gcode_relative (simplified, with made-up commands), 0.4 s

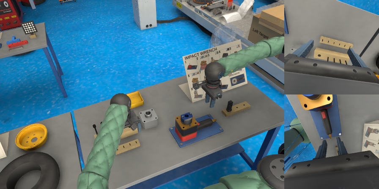R 589 -12 169, -1 0 -100, 98 -19 -1, 31. L 662 448 172, 0 0 -100, 16 99 0, 110. Camera 3 675 1035, 66 -33 -67, -52 -85 -9

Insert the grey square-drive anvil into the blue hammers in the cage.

T1 G91 G1 X-7.7 Y-90.8 Z-24.7 A0.1 B-0.1 C0.0 S35.1
T2 G91 G1 X0.4 Y-0.8 Z0.0
